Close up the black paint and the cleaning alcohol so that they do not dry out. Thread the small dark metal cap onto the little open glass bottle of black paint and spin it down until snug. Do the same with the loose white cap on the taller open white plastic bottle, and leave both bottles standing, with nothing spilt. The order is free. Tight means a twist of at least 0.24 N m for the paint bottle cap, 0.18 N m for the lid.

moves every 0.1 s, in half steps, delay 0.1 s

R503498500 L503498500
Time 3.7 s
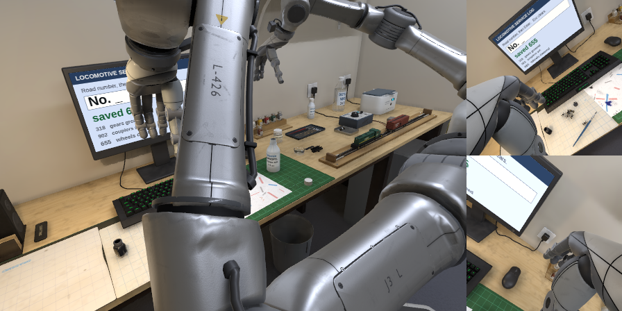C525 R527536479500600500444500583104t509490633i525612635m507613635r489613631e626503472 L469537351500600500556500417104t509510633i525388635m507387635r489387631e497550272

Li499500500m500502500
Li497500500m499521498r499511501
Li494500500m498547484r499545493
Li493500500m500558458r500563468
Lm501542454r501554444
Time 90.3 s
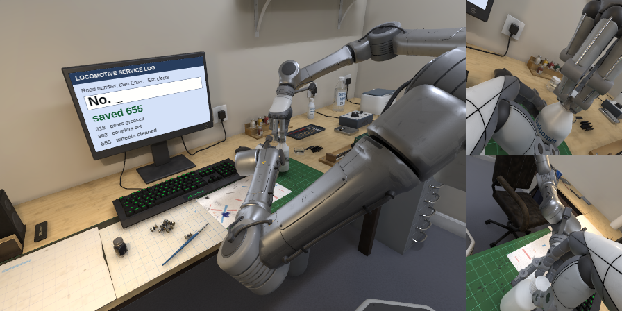C525 R538586464500600500447500415018t516532634i527566635m507568635r489546560e631514488 L537604464582542539543500410045t513481634i525421636m507420636r489423631e503588332

Rt498529489i497487495m499485493 Lt499464490
Rt497514496i499494498m500493497 Lt499464490
Rt500499500i500501500m500500501 Lt499464490
Rm500501500 Lt499464490
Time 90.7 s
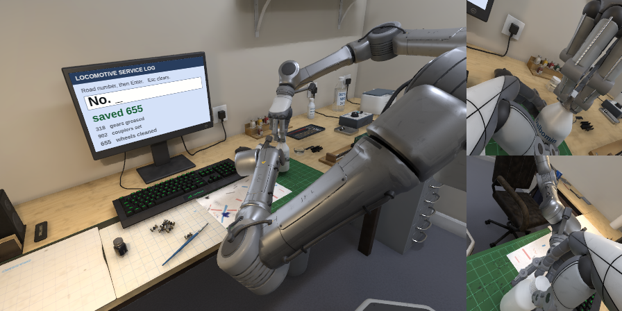C525 R538586464500600500447500415018t516532634i527566635m507568635r489546560e631514488 L537604464582542539543500410045t513481634i525421635m507420636r489423631e503588332

Ri499501500 Lt499464490r501505499
Rt500500499i500501500m500500499 Lt499464490
Rt500499500i500502500m500501500 Lt499464490
Rt499495500i500507500m500506500r500499502 Lt499464490
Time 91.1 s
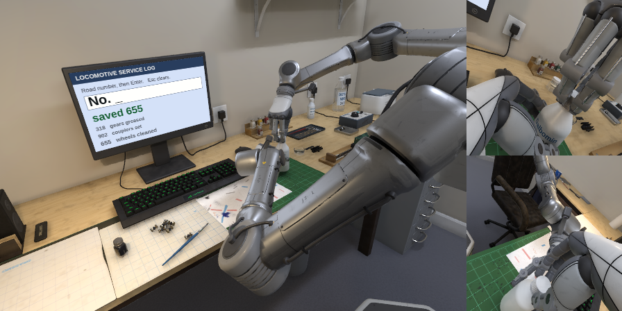C525 R538586464500600500446500416023t515529634i527568635m507570636r489546560e631514488 L537604464581542540544500410045t513481634i525421635m507420636r489423631e503589332

Rt499492500i499511500m500510499r500499505 Lt499464490
Rt499494500m500509499r500499506 Lt499464490
Ri499505500m500504500r500499506 Lt499464490
Rr500499506 Lt499464490
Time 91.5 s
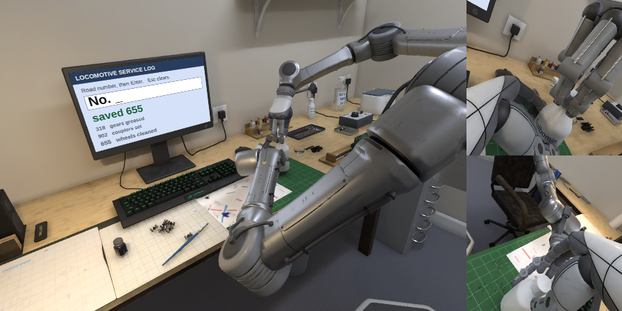C525 R538586464500600500446500416040t514523634i526578635m507579635r489545565e631514488 L536604464581542540544500410045t513481634i525421635m507420636r489423631e503589332

Rr500499505 Lt499464490r500505499
Lt499464490
Lt499464490
Lt499464490
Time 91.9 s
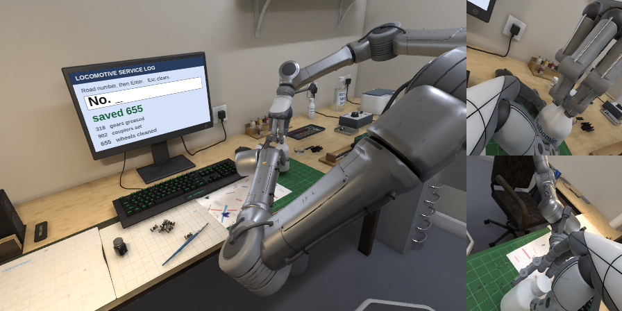C525 R538586464500600500446500416040t514522634i526579635m507579635r489544571e631514488 L537604464581542540544500410045t513481634i525421635m507420636r489423631e503589332

Lt499464490
Rt500499500i500502500m500501500 Lt499464490
R504490498t500498500i500503500m500503500 Lt499464490
R504476498 Lt499464490
